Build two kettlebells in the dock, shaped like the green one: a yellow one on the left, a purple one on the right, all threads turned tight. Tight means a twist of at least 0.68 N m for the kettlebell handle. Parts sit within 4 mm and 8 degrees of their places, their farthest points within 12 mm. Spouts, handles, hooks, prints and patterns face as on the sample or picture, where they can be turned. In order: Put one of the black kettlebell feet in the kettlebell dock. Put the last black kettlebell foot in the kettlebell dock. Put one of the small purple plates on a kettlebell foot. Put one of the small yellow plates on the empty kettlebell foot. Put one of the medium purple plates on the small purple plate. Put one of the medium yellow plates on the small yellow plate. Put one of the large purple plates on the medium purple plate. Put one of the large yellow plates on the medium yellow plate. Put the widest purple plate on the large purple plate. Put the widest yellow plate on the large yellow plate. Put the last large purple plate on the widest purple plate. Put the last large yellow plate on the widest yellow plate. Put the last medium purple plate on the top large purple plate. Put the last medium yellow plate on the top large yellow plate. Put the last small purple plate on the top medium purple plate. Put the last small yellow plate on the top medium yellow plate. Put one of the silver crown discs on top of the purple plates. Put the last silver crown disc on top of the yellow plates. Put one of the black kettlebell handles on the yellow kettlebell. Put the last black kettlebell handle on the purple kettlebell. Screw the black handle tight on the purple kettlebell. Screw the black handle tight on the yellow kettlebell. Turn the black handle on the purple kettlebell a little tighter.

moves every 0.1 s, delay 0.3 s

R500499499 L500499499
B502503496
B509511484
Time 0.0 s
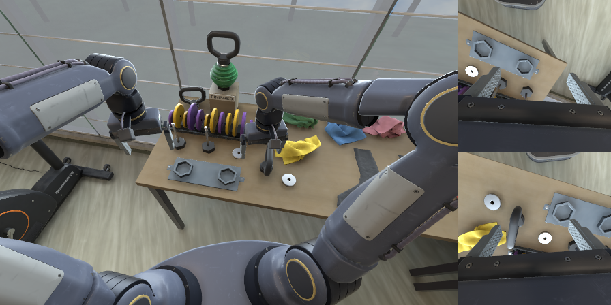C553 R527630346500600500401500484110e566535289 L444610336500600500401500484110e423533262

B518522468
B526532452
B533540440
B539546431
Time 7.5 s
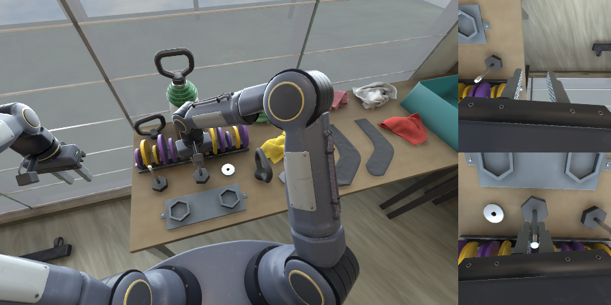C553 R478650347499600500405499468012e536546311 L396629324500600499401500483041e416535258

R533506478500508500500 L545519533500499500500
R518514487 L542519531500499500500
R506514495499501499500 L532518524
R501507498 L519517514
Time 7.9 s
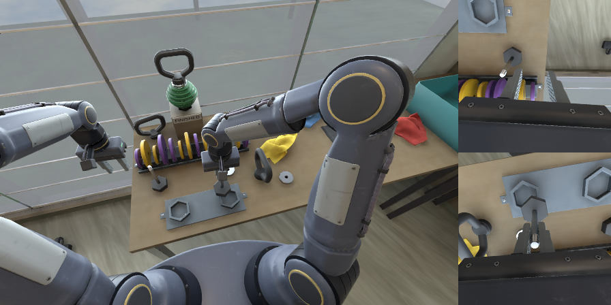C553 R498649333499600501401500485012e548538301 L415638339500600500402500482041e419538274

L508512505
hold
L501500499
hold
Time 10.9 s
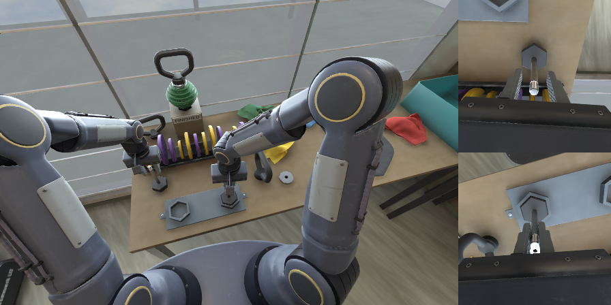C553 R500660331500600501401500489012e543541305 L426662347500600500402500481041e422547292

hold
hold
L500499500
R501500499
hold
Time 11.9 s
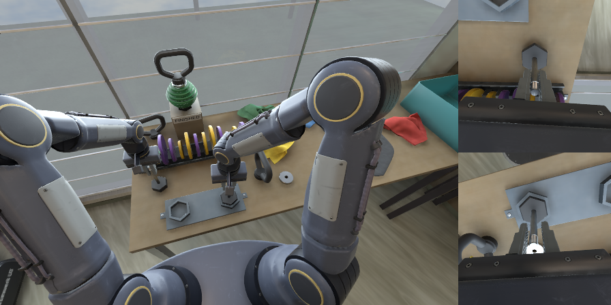C553 R500661331499600500401499489022e543541306 L426662347500600500402500481012e422547293

R500462503 L513472486
R501461512502499500500 L523472474
R502471526503498500500 L532478463
R502486542504497501500 L538484456
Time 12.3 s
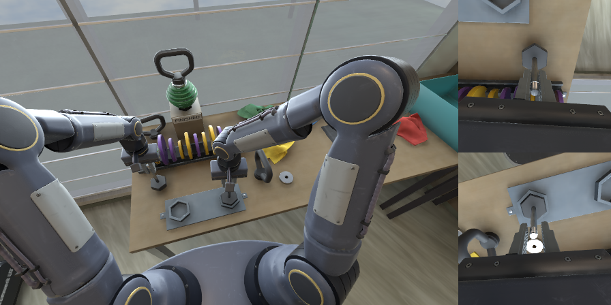C553 R500651331499600501401499489022e548538300 L429655345500600500402500481012e423543287

R501499556506497501500 L541488453
R502506563507496501500 L537492458
R502508563507496501500 L529499466
R502508564508496501500 L520507476
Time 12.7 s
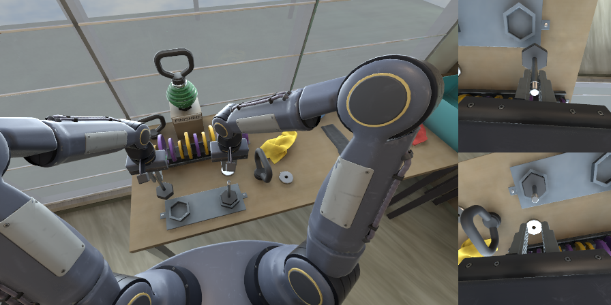C553 R500644348498600506401499486022e549539303 L443648328500600500402500481012e426536274

R501508565508496501500 L512514486
R501508563508496501500 L505513494500499500500
R501507558507496502500e497525528 L501506498
R501508545506497501500e499523523
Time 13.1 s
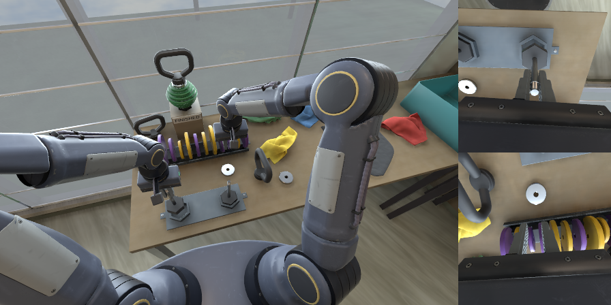C553 R501647374497599516402500480022e546547314 L452652318500600500402500481012e429534271

R500511529504498501500
R499511514
hold
R500500500501500500500
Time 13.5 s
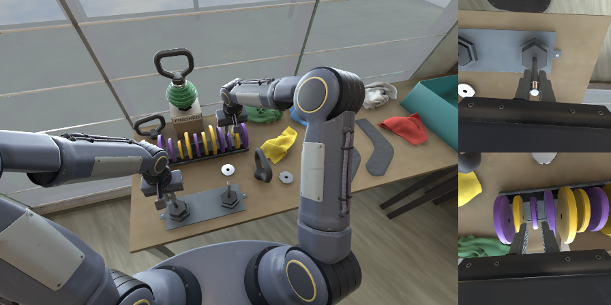C553 R501651393494597522403500476022e545556324 L452654317500600500402500480012e429535272

hold
hold
hold
R499506501 L501499500500502500500
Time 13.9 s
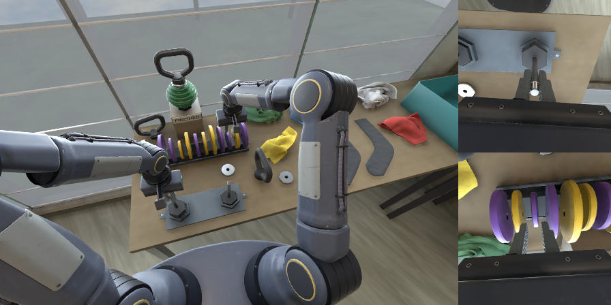C553 R501652394494597523403500475022e544557325 L452654318500600500402500480012e429535273

R499514503500499500500 L501500501500503500500
R499523505 L501503501
R498526506 L501505500
R498529506 L501507499
R498527506 L500508499
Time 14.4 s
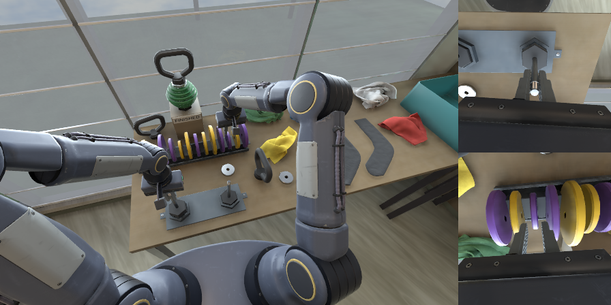C553 R501658396494597523403500474022e543560327 L452655318500600500401500483012e430535274

R499522504 L500508499
R499516503 L500507499
hold
R500502500 L500499499
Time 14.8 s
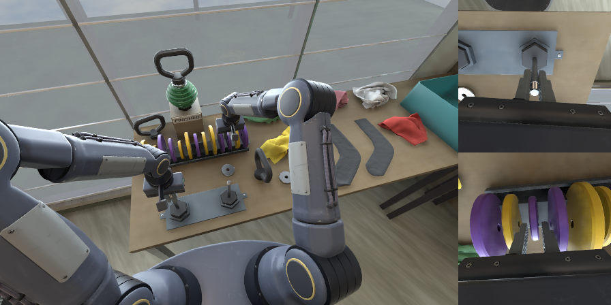C553 R500669398494597523403500474022e540567332 L452659318500600500401500483012e431536278

hold
L501498499
R501499499500500500478 L501500499501500500510
hold
hold
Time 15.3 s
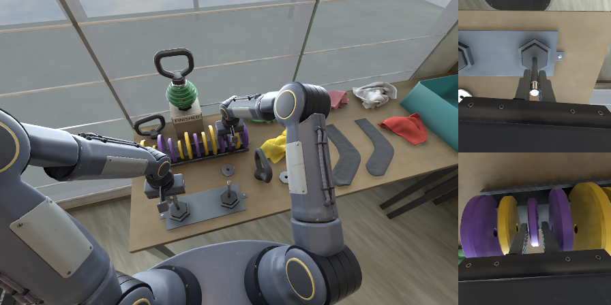C553 R499671399494597523403500475022e540569333 L452660318500600500401500483012e431537279

hold
hold
hold
R500498498 L500498499
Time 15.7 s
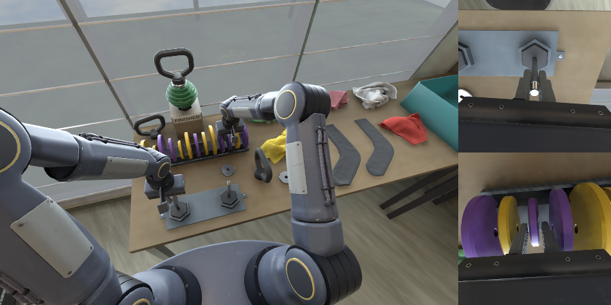C553 R500671399494597523403500475017e540569333 L452660318500600501401500483019e432537279

R501491496 L500490499
R502480492 L500480499
R503461488 L499467500
R503447482 L496460504
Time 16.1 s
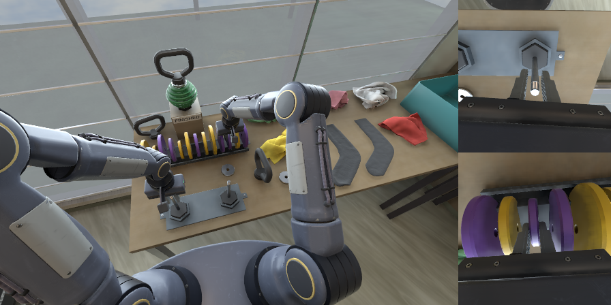C553 R500671398494597523403500475014e540568332 L452659318500600500401500483022e431536277

R504440477501500502500 L490465517502499500500
R505441473500500505500 L483477529504499501500
R504450466498501513500 L475491543505498501500
R503464460495501521500 L471500550506498502500
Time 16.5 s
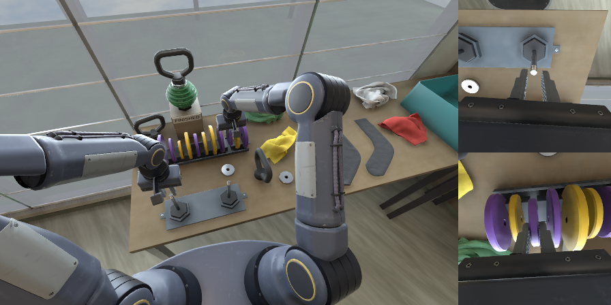C553 R501653392493597523403499475014e545556324 L450645321500600502402500483022e427534267

R502480456494501528500 L467505556507498502500
R501492455493502531500 L467505556508498502500
R501499455493502533500 L467505555508497502500
R500500456493502534500 L467505555508497502500
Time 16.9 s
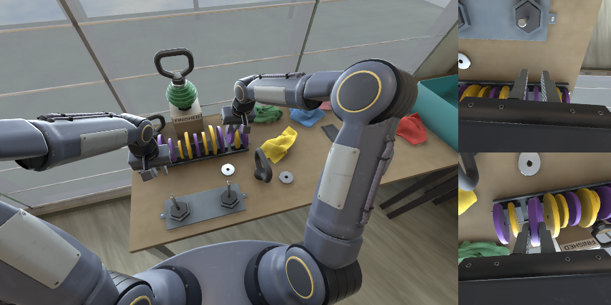C553 R502638377468593518407473476014e562546310 L439643341498600509402500480022e426536275

R502499458493502533500e555522489 L470505551507498502500
R502499457493502533500e556531491 L473505546507498501500
R502499457493503534500e561545492 L482508532505499501500
R503498457493503534500e566563491 L490511518
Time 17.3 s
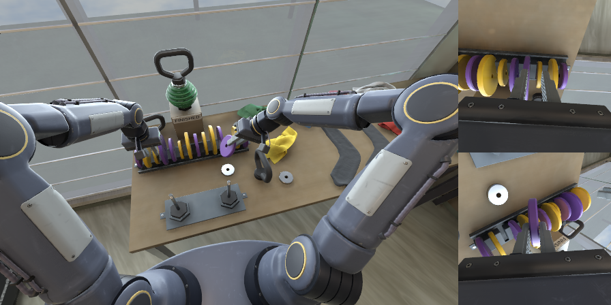C553 R502638359430571511429432483014e585551304 L426646363495598519403500477022e425543288

R504497457493502534500e563574488 L497508507
R504497460494502533500
R503501465494501529500 L500500499501500500500
R503507472495501523500
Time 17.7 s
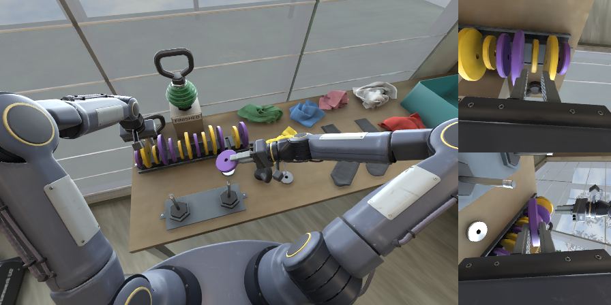C553 R503638342406533509467406493014e610574299 L420649373494597523403500476022e423548294

R501514483498500513500
R500518491499500506500
R499511496500500502500
R499504498
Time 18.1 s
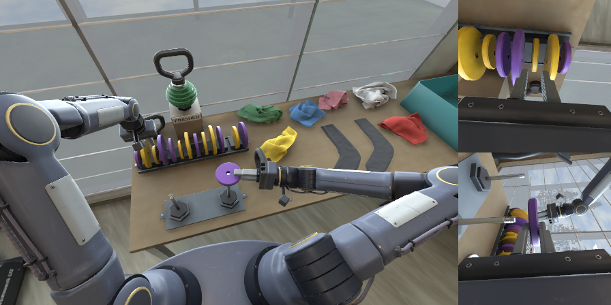C553 R504642331401502510498400500014e623601294 L420650373494597523403500476022e423548295

hold
hold
hold
hold
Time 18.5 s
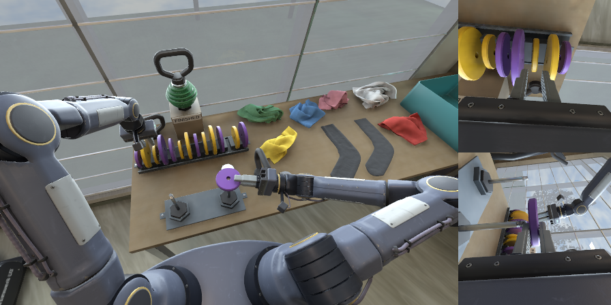C553 R504645330401501510499400500014e623605294 L420650373494597523403500476022e423548295

hold
R500497499
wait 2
R499498499500500502500
hold
R499499499 L499504500
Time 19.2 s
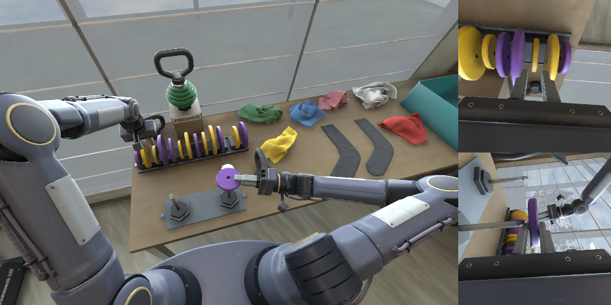C553 R505645330400501510499400500014e623605294 L420650373494597523403500476022e423548295

R500500499 L498511502500499500500
R500504499 L498521504
R500509499 L498527506
R499513499 L497532507
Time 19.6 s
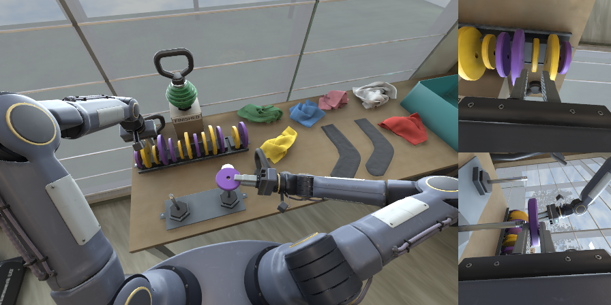C553 R504645330400500510500400500014e623606294 L420651374494597523403500476022e423549296

R499515499 L497532507
R499520498 L498529506
R500528498 L499523504
R500535499 L498515502
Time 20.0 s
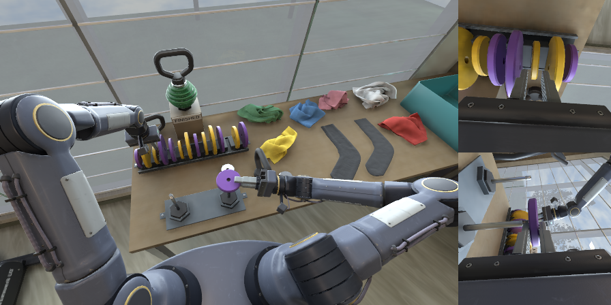C553 R504650330400500510500400500014e623610295 L419662376494597523403500475022e423556303

R499536499 L499506501
R499531499
R500524499 L500499499
R500513499
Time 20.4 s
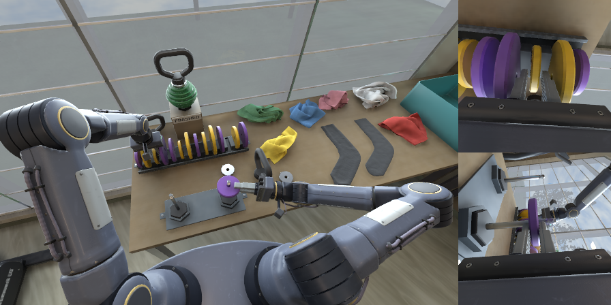C553 R505662330400499510501400500014e622621297 L419671378494597523403500475022e423560307

R499505499
hold
hold
R500497499
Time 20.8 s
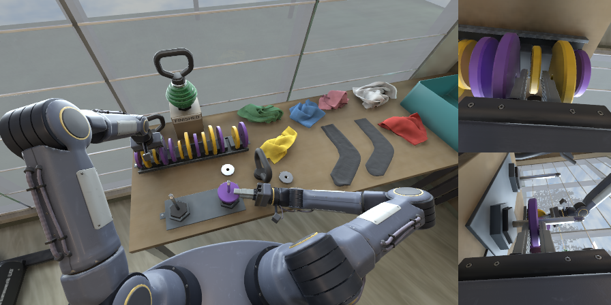C553 R505671330400500510500400500014e621626298 L419671378494597523403500475022e423560307

R500498499500500500536 L500499499501500500478
hold
L500499499500500500500
hold
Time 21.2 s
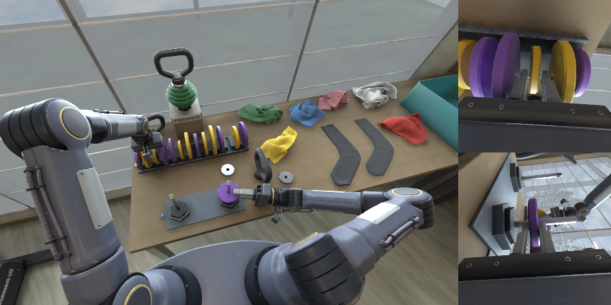C553 R505671330400500510500400500014e621626298 L419671378494597524403500475022e423560307

hold
hold
hold
hold
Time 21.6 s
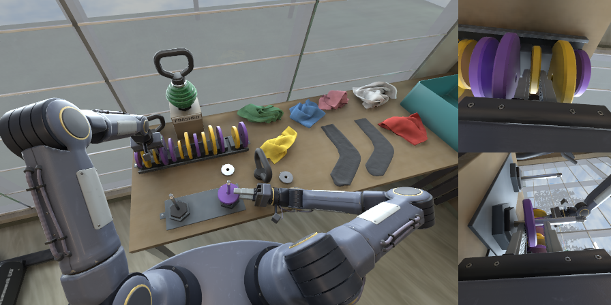C553 R505671330400500510500400500043e621626298 L419671378494597523403500475014e424560307

R505499499500500498500 L500495496
R514499498500500494500 L501488491
R521491496499500492500 L504474484
R524476495499500492500 L507460475
R523459498500500491500 L509450467501500499500
